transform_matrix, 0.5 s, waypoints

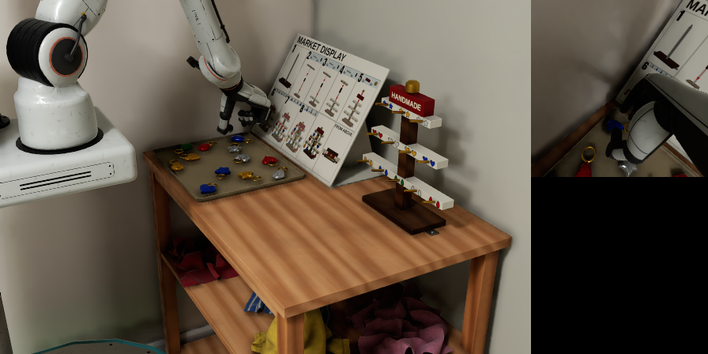R 597 326 40, -7 27 -96, 94 34 3, 21, tips 24 36 155, 24 97 156, 9 62 105, -14 57 93, -30 55 84. Camera -146 -1335 726, 41 81 -42, 89 -45 -1
matrix: -0.333 0.940 -0.070 0.597 0.901 0.339 0.269 0.326 0.277 0.027 -0.961 0.040; gripper: 0.021; thumb: 0.024 0.036 0.155; index: 0.024 0.097 0.156; middle: 0.009 0.062 0.105; ring: -0.014 0.057 0.093; little: -0.030 0.055 0.084

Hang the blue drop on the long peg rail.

matrix: -0.313 0.948 -0.066 0.595 0.909 0.318 0.269 0.328 0.275 0.024 -0.961 0.006; gripper: 0.022; thumb: 0.024 0.037 0.155; index: 0.023 0.097 0.156; little: -0.031 0.056 0.084
